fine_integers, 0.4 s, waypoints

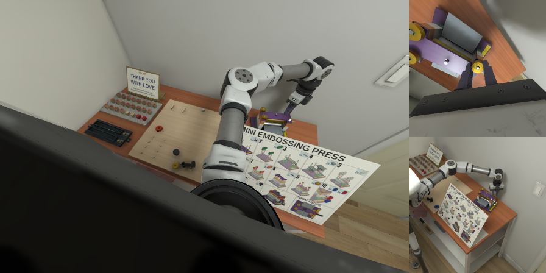R 860 -181 130, 1 0 -100, 87 -50 1, 24. Base. Head 22 56. Camera 236 27 641, 52 21 -83, 37 -93 0
85957,-18063,12950,27156,15715,188,2403,0,0,0,3834,9781

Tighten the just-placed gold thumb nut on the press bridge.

85867,-18096,12954,31355,2191,172,1,-1,1,1,3829,9778
